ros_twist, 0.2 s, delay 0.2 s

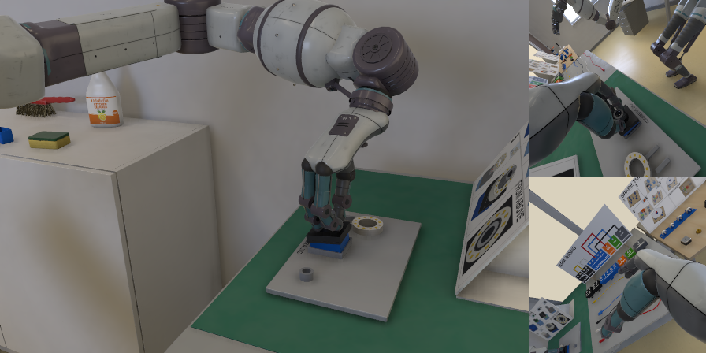R 701 -40 281, -9 93 -36, 93 -5 -36, 119, tips 21 -14 152, 30 130 154, 6 130 155. L 480 633 66, 2 0 -100, -15 99 0, 10, tips 22 -41 153, 34 -78 155, 8 -65 152. Camera 942 124 406, -72 59 -37, 64 76 -4

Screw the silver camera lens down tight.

right_twist: {linear: {x: 0.000, y: 0.000, z: 0.000}, angular: {x: 0.00, y: 0.00, z: 0.00}}
right_gripper: {position: 0.119}
right_thumb: {thumb_x: 0.000, thumb_y: 0.000, thumb_z: 0.000}
right_index: {index_x: 0.000, index_y: 0.000, index_z: 0.000}
right_middle: {middle_x: 0.000, middle_y: 0.000, middle_z: 0.000}
left_twist: {linear: {x: 0.002, y: -0.001, z: 0.004}, angular: {x: -0.03, y: 0.04, z: -0.91}}
left_gripper: {position: 0.000}
left_thumb: {thumb_x: 0.000, thumb_y: 0.000, thumb_z: 0.000}
left_index: {index_x: 0.000, index_y: 0.006, index_z: -0.004}
left_middle: {middle_x: 0.000, middle_y: 0.000, middle_z: 0.000}
